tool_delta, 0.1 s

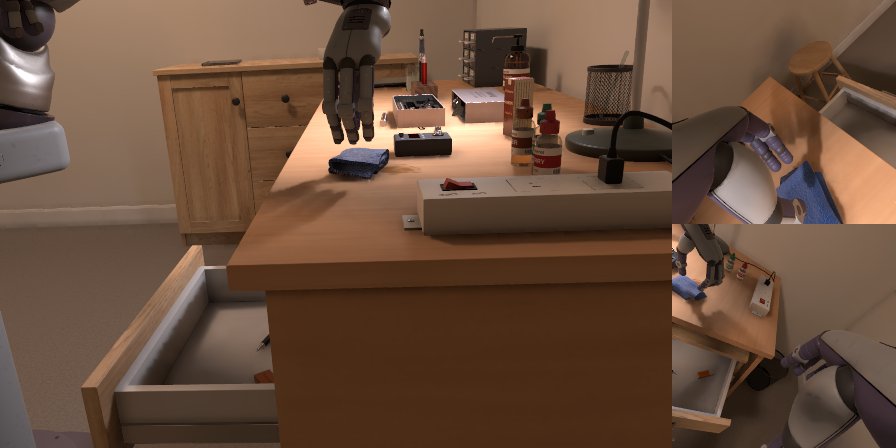R -337 -18 571, 0 100 0, 93 0 -36, 106, tips 16 -12 136, 28 115 137, 6 116 138, -18 116 134. L 11 127 770, 2 99 10, 24 -10 97, 42, tips 17 -22 137, 25 -80 138, 6 -81 138, -15 -81 134. Camera 942, -2 32 95, 100 5 0

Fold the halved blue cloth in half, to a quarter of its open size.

R500500500500500500500 L501472504494500503499t500500500i500500500r500499500
